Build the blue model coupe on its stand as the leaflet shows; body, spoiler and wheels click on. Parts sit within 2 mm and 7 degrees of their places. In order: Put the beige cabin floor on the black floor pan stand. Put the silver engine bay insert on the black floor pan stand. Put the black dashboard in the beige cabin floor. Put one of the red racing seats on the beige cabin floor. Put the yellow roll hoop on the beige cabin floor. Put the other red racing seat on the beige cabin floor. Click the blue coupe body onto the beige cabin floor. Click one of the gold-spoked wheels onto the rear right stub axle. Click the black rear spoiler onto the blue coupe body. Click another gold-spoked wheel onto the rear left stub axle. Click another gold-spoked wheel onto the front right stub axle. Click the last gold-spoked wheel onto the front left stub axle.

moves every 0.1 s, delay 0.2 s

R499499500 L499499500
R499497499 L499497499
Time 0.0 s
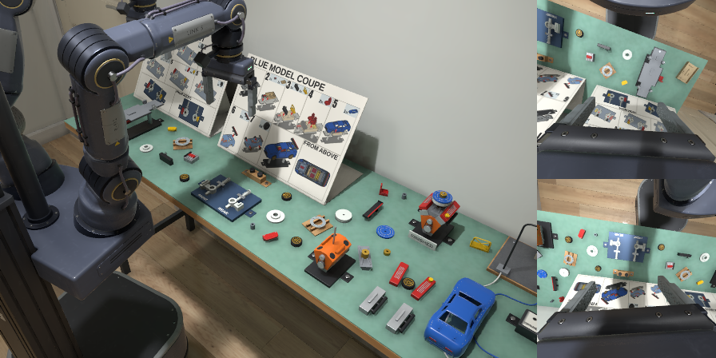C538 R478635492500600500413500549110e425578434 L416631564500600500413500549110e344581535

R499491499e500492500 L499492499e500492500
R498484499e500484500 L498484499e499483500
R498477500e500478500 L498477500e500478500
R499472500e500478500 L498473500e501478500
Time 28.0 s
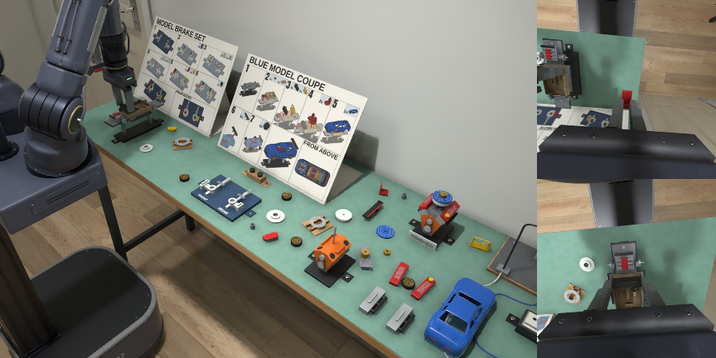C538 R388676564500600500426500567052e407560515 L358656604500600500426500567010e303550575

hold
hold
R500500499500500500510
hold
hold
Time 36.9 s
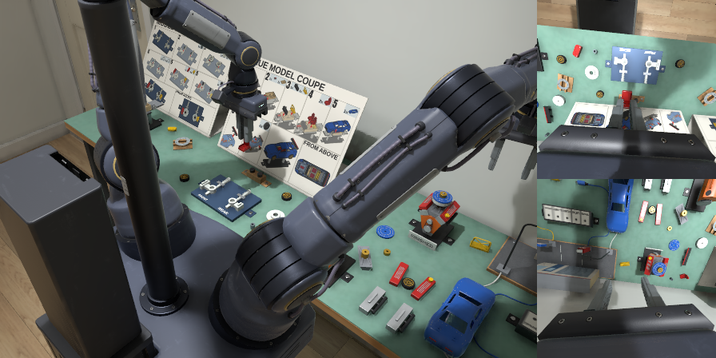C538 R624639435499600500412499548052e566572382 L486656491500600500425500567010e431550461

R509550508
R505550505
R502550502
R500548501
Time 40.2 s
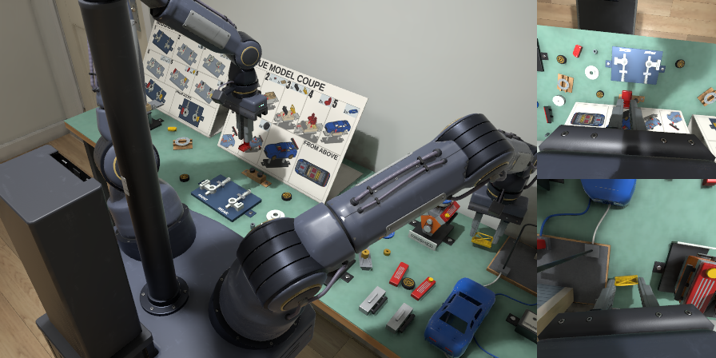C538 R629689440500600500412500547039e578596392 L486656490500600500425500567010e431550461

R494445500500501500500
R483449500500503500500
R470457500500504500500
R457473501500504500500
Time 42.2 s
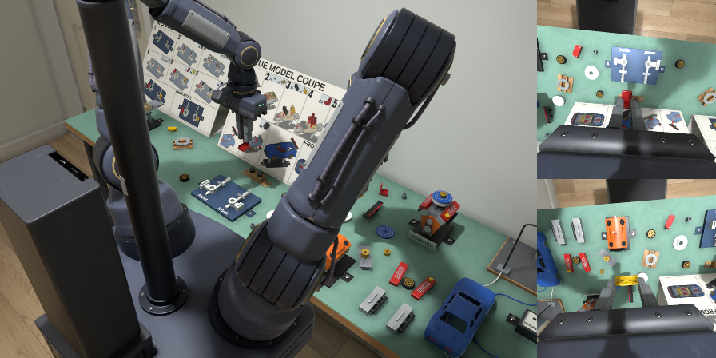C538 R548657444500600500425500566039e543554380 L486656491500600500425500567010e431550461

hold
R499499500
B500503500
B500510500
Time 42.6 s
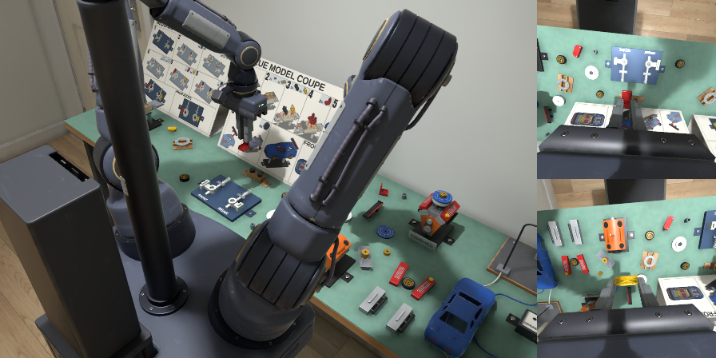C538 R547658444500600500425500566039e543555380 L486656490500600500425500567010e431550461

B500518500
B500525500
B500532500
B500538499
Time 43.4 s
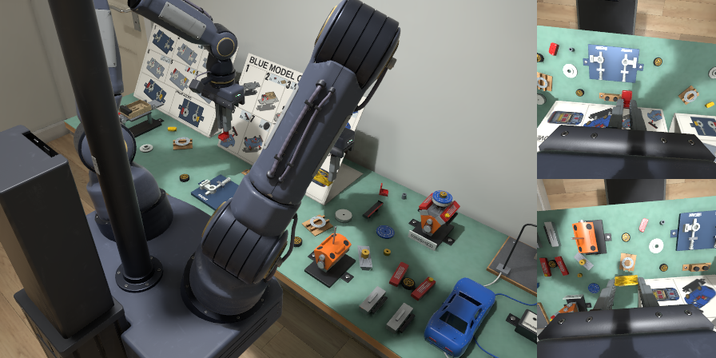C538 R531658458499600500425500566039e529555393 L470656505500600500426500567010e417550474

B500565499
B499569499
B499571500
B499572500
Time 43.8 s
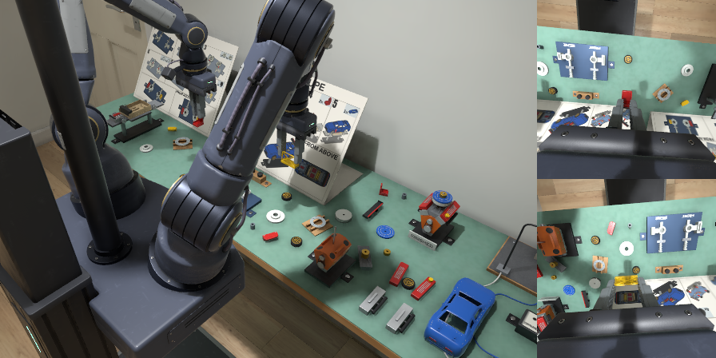C538 R511658476500600500425500566039e510555409 L451656522500600500426500567010e398550490

B500574500
B500575499
B500575499
B499573500
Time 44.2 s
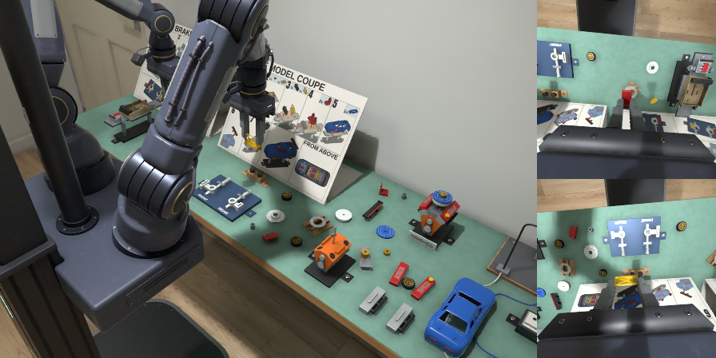C538 R488658496500600500425500566039e487555429 L427656542500600500426500567010e375550510

B499571500
B499568500
B500566499
B500561499
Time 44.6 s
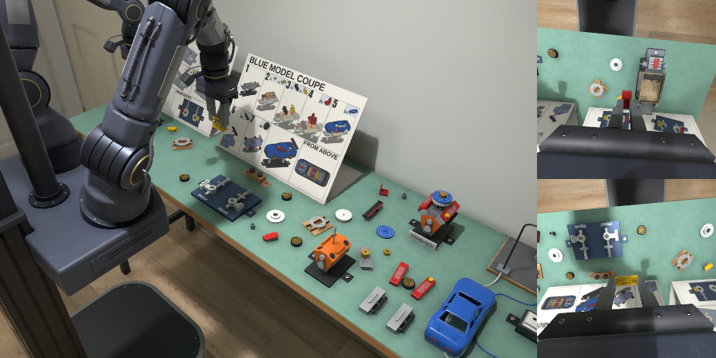C538 R465658516500600500425500566039e464555449 L404656563500600500426500567010e352550531

B500557500
B499552500
B500547500
B500542499
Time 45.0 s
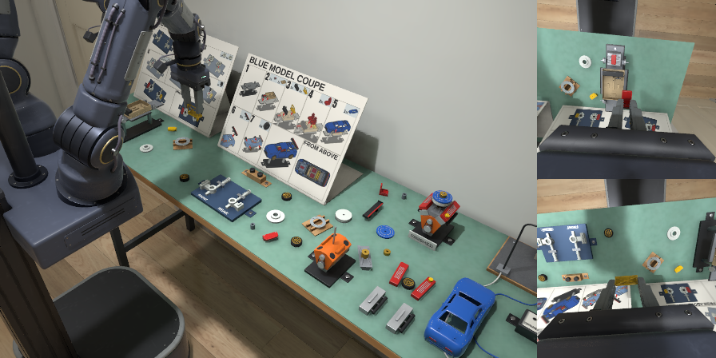C538 R446658533500600500425500566039e444555467 L385656580500600500426501567010e332550549

B500534500
B499526500
B500520500
B500513500
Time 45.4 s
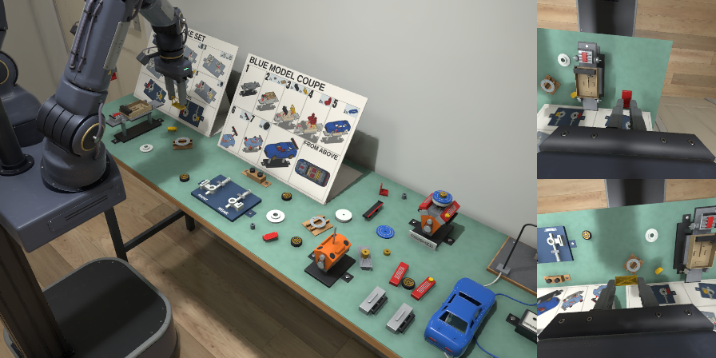C538 R434658544500600500425500566039e431555479 L373656591500600499426501567010e319550560

hold
hold
hold
hold
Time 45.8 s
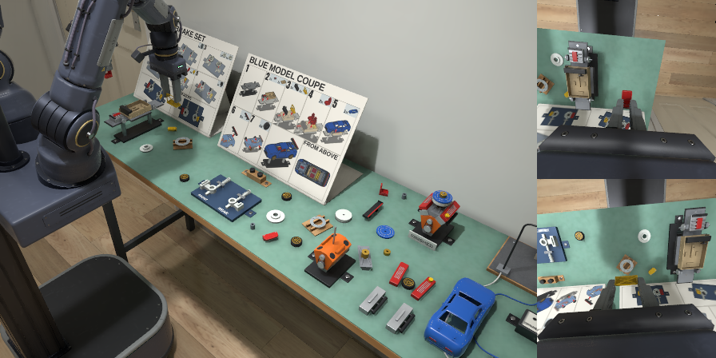C538 R430658547500600500425500566039e426555482 L370656594500600500426501567010e315550564

hold
R492494506 L492499507
R484489513 L484499515
R473489522 L478500521
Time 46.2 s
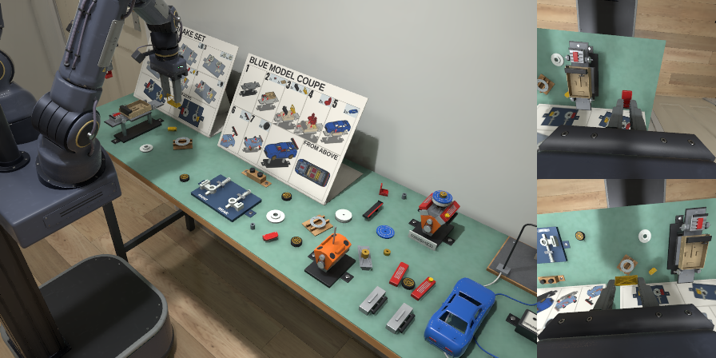C538 R430658547500600500425500566039e426555482 L370656593500600500426500567010e315550564

R467494529 L476500522
R464497532 L480499519
R463499532 L486499513
R463500531 L493499506
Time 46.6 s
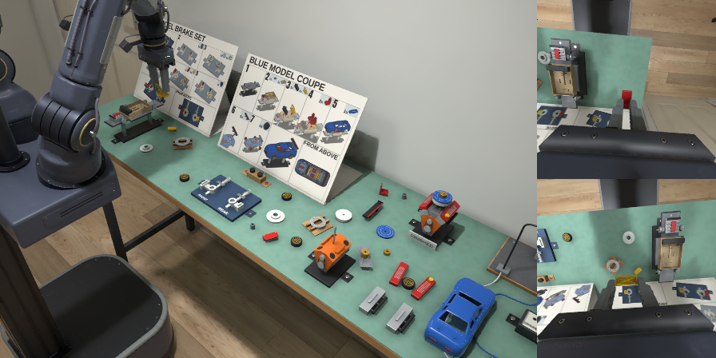C538 R419654557500600500425500566039e424555489 L361656602500600499426501567010e311550565

R464503531
R468511527
R473521522
R485531513
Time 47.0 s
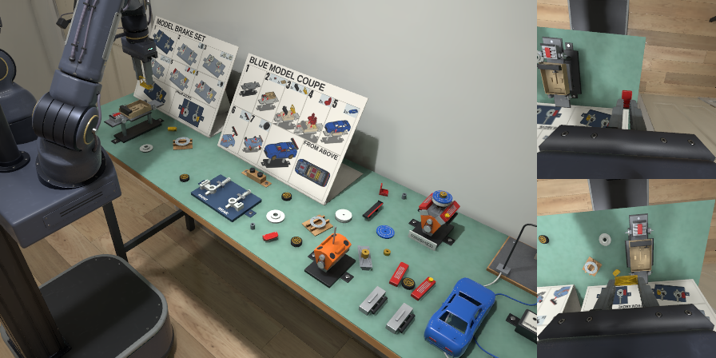C538 R404656571500600499425500566039e418558502 L359656605500600500426500567010e310550565

R493536505
R499531499 L500500499
R500521498
R500511499
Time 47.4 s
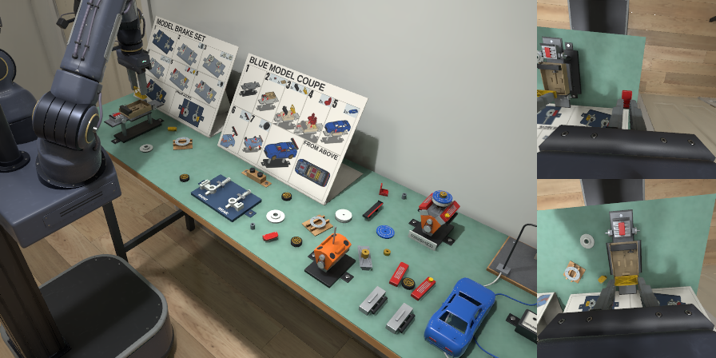C538 R398669576500600499425500566039e415564514 L359656605500600500426500567010e310550565

hold
hold
hold
hold
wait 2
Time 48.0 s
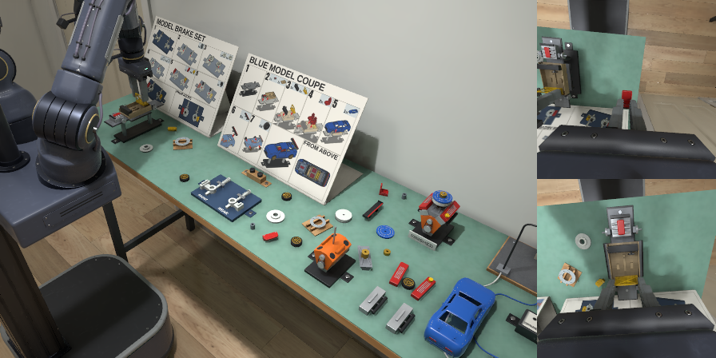C538 R398673576500600500425500566039e415566516 L358656605500600500426500567010e310550565

hold
hold
R501499498
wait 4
R500501499
R501502499
R501504498
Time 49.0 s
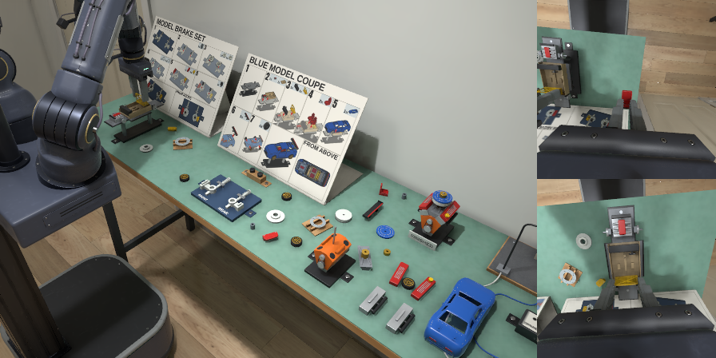C538 R398673576500600500425500566039e415566516 L358656605500600500426500567010e310550565

R500505498
R500505499
R500505499
R500504499
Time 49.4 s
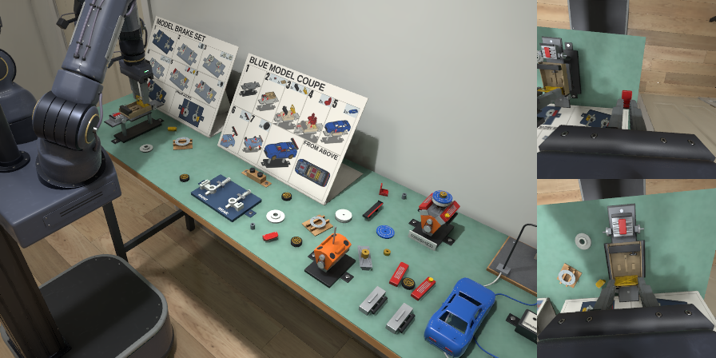C538 R398675575500600500425500566039e415567517 L358656605500600500426500567010e310550565

L500499499
R500500499
hold
hold
hold
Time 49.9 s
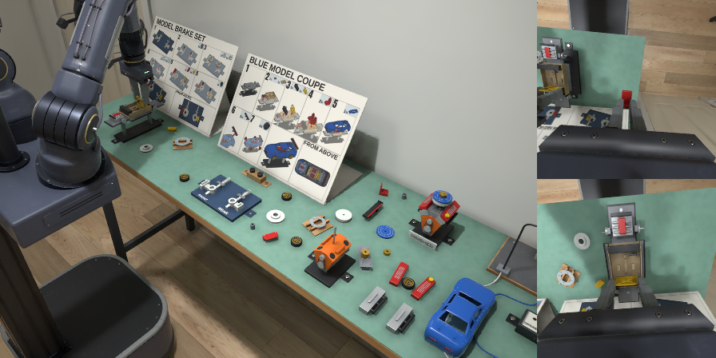C538 R398675576500600500425500566039e415567517 L358656605500600500426500567010e310550565

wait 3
R500499499
R500498499
R499497499
hold
R499500499
R500503499
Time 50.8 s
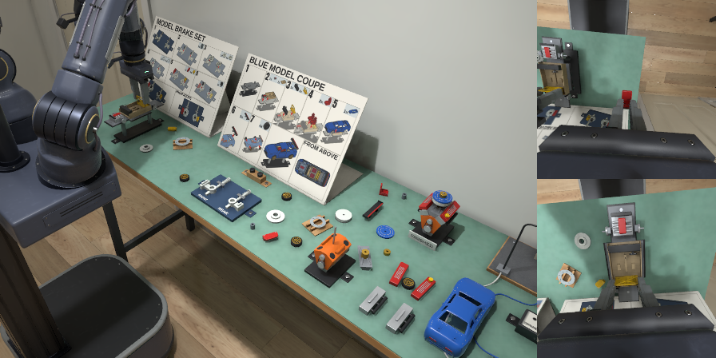C538 R398675576500600500425500566039e415567517 L358656605500600500426500567010e310550565

R500504499
R500504499
hold
hold
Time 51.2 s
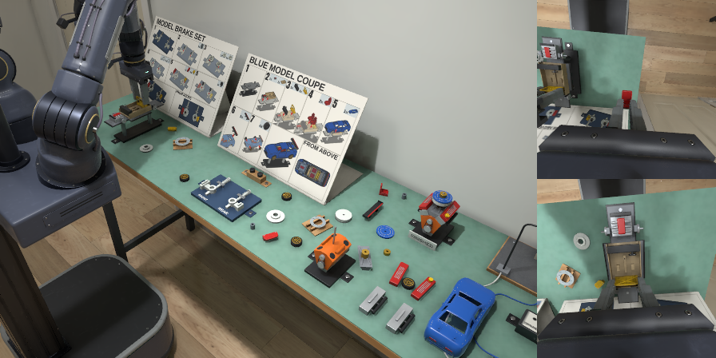C538 R398676576500600500425500566039e415567518 L358656605500600500426500567010e310550565

R500501499500500500510
hold
hold
hold
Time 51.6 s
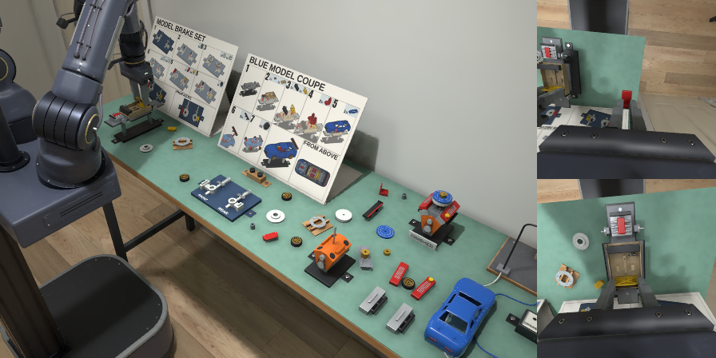C538 R398676576500600500425500566042e415567518 L358656605500600500426500567010e310550565

R500495499
R500482498
R500467498500500500540 L501496498
R504454495 L504485494
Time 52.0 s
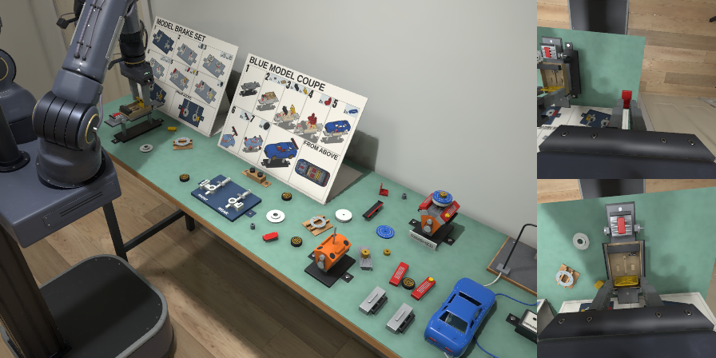C538 R398676576500600500425500566049e415567518 L358656605500600500426500567010e310550565

R510450490 L509473490
R518450483 L519466482
R525460476 L527467474
R533473469 L534476469
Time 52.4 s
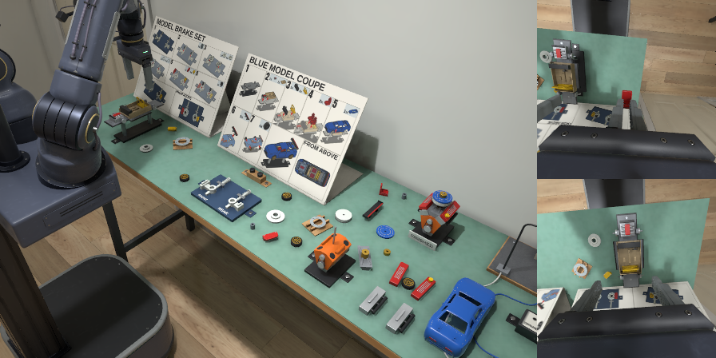C538 R401657573500600500425500566089e415560508 L361649603500600500426500567010e308550563

R539485464 L538486465
R542494462 L540495463
R543498461 L540500462
R542499461 L539509464
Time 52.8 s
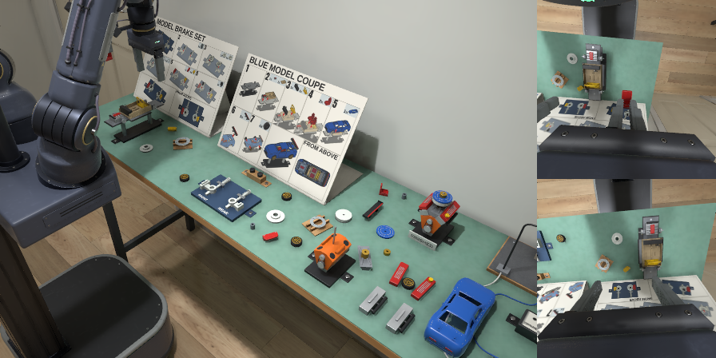C538 R415647560499600500425500566089e420554492 L376640590500600500426500567010e310549560

R541501461 L534520469
R541507461 L522535479
R539514464 L510546489
R533525470 L502551497
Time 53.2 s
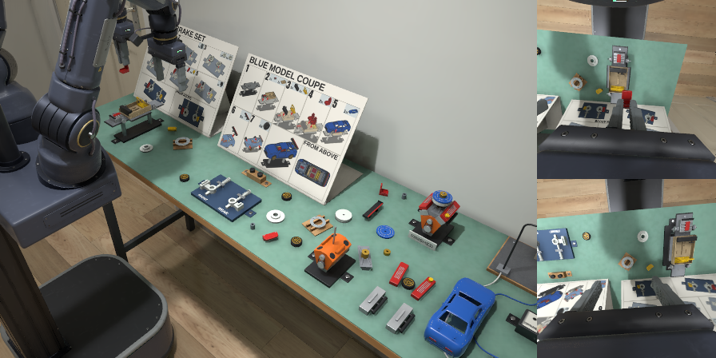C538 R433647544499600500425499566089e423552477 L391646576500600500426500567010e322549561

R525532476500500499500 L499548500
R516531484 L498537500
R508523491 L498525500
R502512496 L499512500
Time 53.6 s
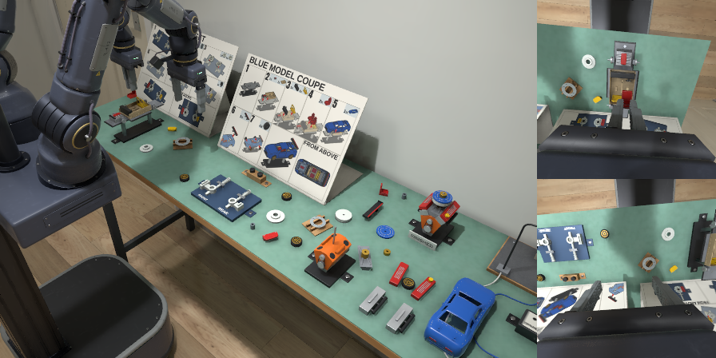C538 R446658533500600500425500566089e426553472 L393666574500600500426500567010e335553565

L499503500
hold
hold
hold
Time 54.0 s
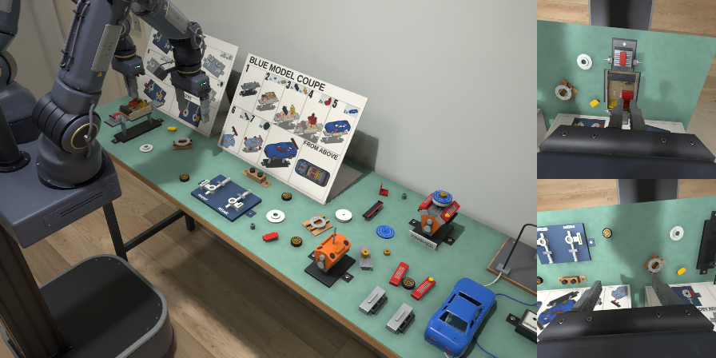C538 R448663531500600500425500566089e428554474 L393671574500600500426500567010e339555566

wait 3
R499500500 L499499500
hold
R499499500
R499499500
hold
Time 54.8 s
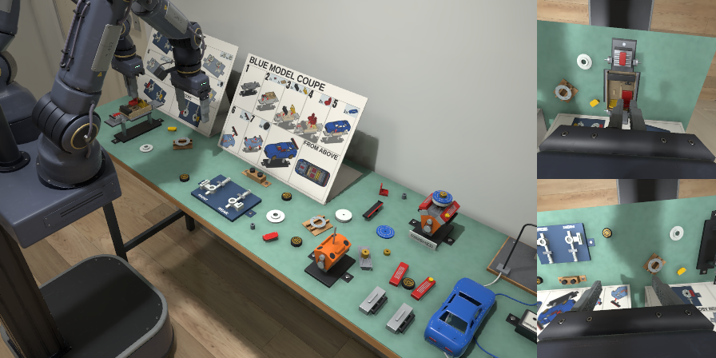C538 R448663531500600500425500566089e428554474 L393671575500600500426500567010e339555566

L499501500
L499502500
L499503500
L499504500
L499505500
L499505499
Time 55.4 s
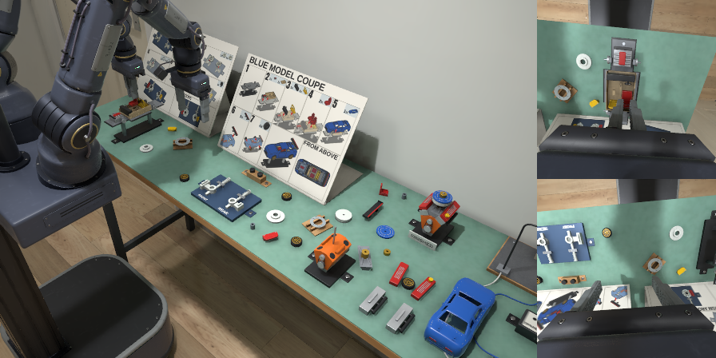C538 R447663531500600500425500566089e428554474 L393672575500600500426500567010e340555567

L499505499
L499504499
L499502500
hold
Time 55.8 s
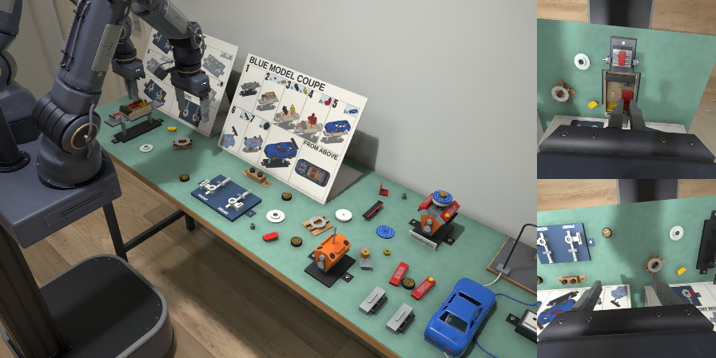C538 R447663531500600500425500566089e428554474 L392674575500600500426500567010e341556567

hold
L499500499501500500510
L499500499501500500506
L499500499500500500500
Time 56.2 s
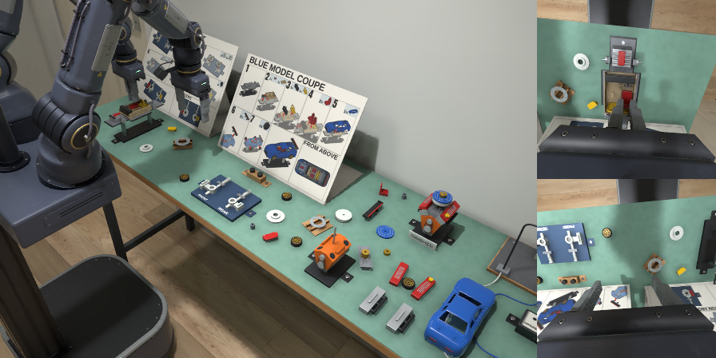C538 R447663531500600500425500566089e428554474 L392675575500600500426500567010e342556567

L499500500
hold
hold
L499498500
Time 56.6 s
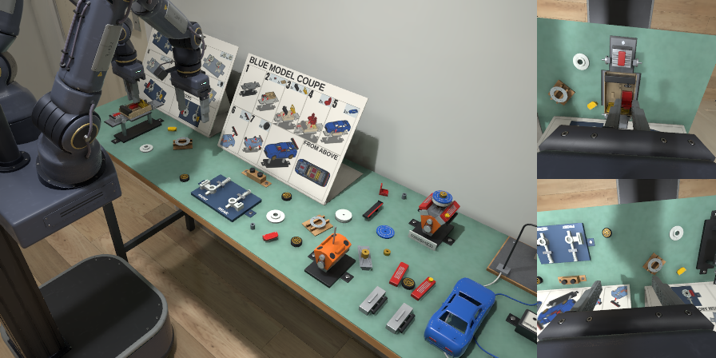C538 R447663531500600500425500566089e428554474 L392675575500600500426500567016e342556567

L499488500
L499476500500499500506
L500476504500493500500
L501485509500486500500
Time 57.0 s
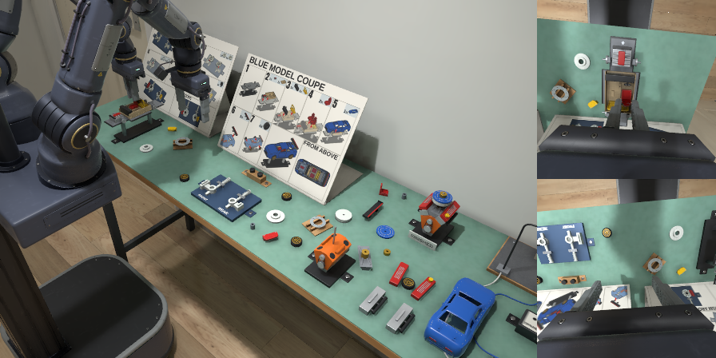C538 R448663531500600500425500566089e428554474 L392672575500600500426500567016e341556567

L501493512500483500500
L501496513500482500500
L500497513500481500500
L500497513500482500500
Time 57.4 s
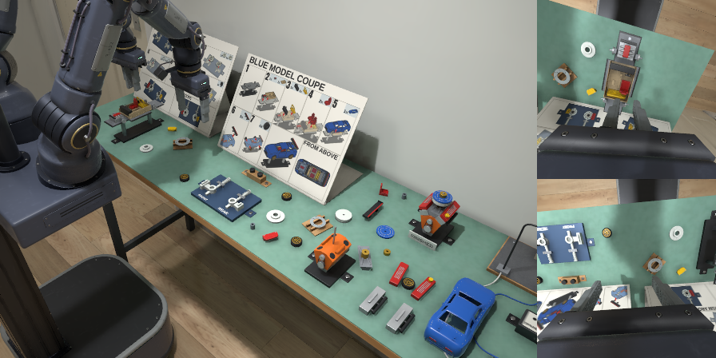C538 R448663531500600500425500566089e428554474 L393666579500600500414500551022e337554565

L501497513500482500500
L501498513500482500500
L501497513500482500500
L501497513500482500500
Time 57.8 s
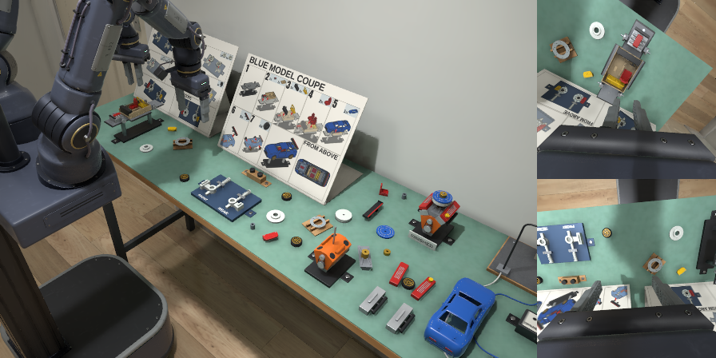C538 R447663531500600500425500566089e428554474 L394665585500600500403500526022e338554565

L501497513501481500500
L501498513501481500500
L501497512500482500500
L500497513500482500500
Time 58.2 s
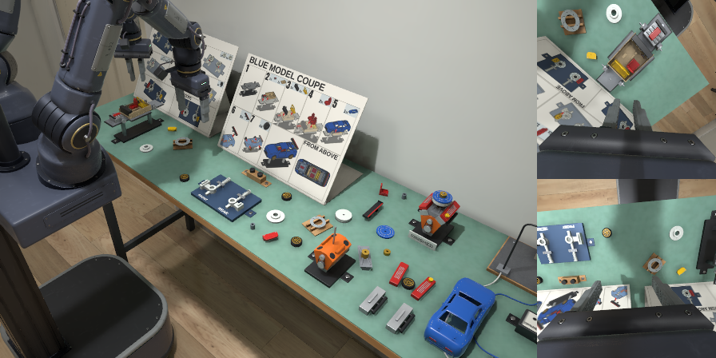C538 R447663531500600500425500566089e428554474 L394664590500600500400500499022e339555565

L500497513500482499500
L501498511500483499500
L501498509500487500500
L500498506500491500500
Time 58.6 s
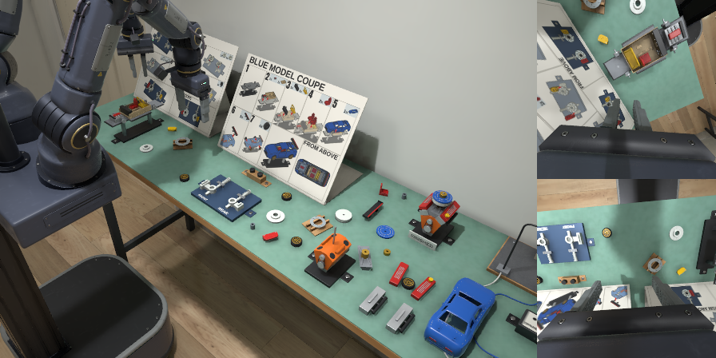C538 R447663531500600500425500566089e428554474 L395663596500600500404500473022e341555566

L500498504500495500500
L499499501
hold
hold
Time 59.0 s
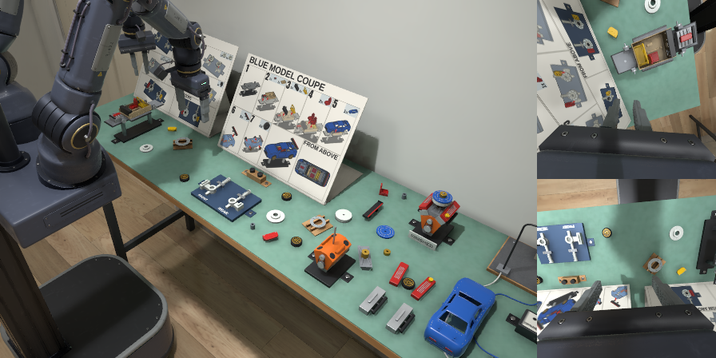C538 R447663531500600500425500566089e428554474 L395662599500600500408500462022e342556566

hold
B500498500
B500493500
B500488500
B500482500
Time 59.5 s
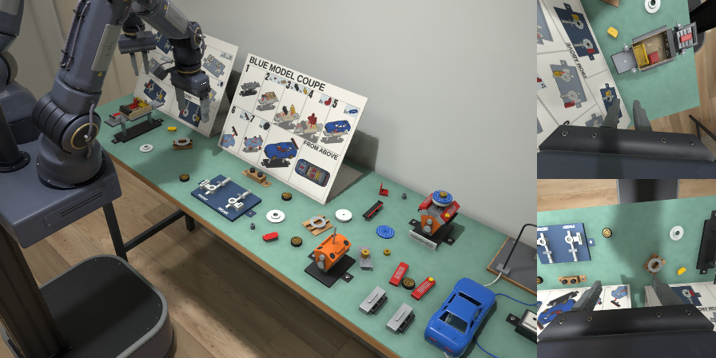C538 R448663531500600500425500566089e428554474 L396663598500600500408500462022e343556566

B500476500
B500470500
B500465500
B500459501
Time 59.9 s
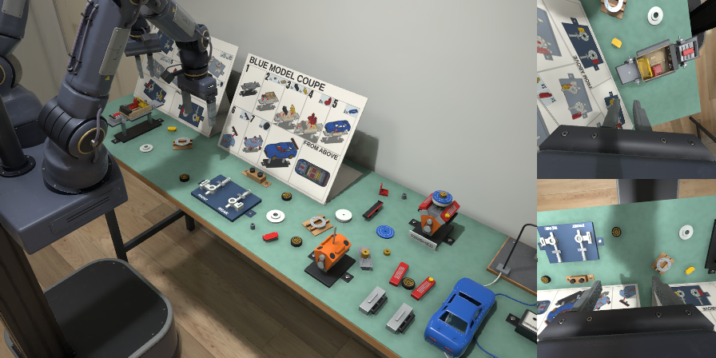C538 R454663526500600500425500566089e434554469 L402663593500600500408500462022e348556561

B500455501
B500450500
B500447500
B500441501
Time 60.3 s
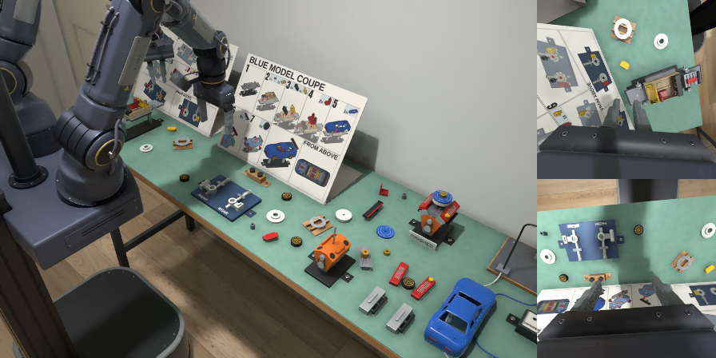C538 R467663514500600500425500566089e446554458 L415663581500600500408500462022e360556550

B499438501
B499436500
B500431500
B500431500
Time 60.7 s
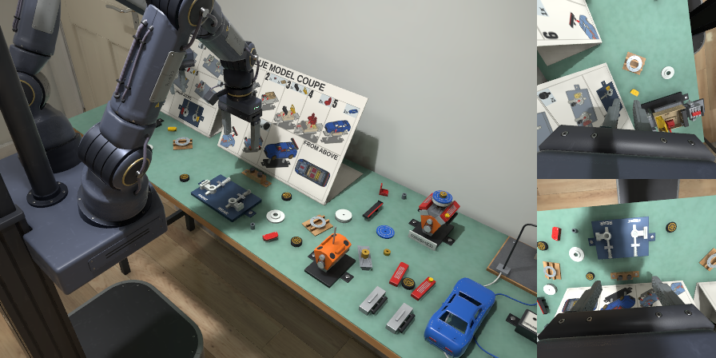C538 R485663497500600500425500566089e464554442 L433663564500600499408500461022e378556534

B500428501
B500425501
B500425501
B500423500
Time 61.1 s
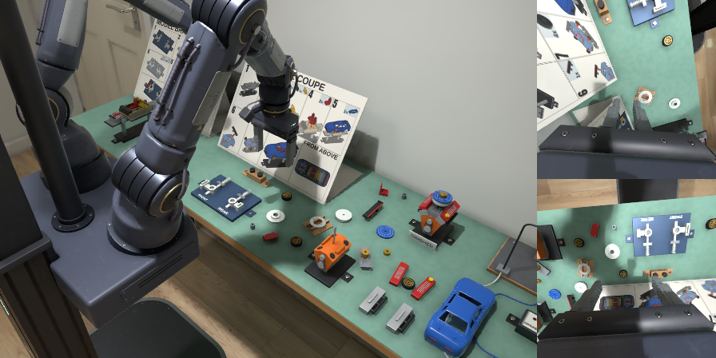C538 R508663478500600500425500566089e486554422 L455663544500600500408500461022e400556514

B500422500
B500422501
B499423501
B499425500
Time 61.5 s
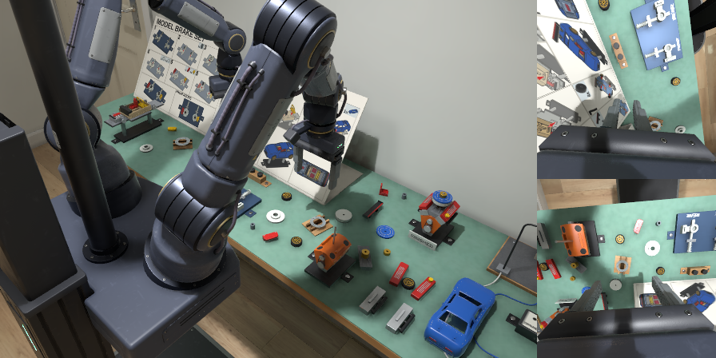C538 R532663456500600500425500566089e510554401 L479663523500600500408500461022e423556493

B500425500
B500429501
B500431501
B500434501
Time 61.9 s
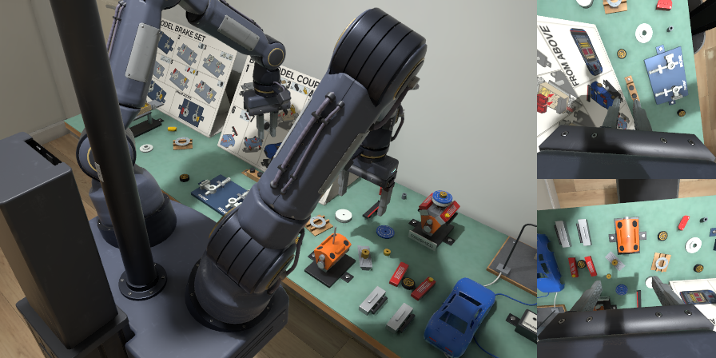C538 R555663435500600500425500566089e534554380 L503663502500600500408500461022e447556471

B500437500
B500440500
B500443500
B500447501
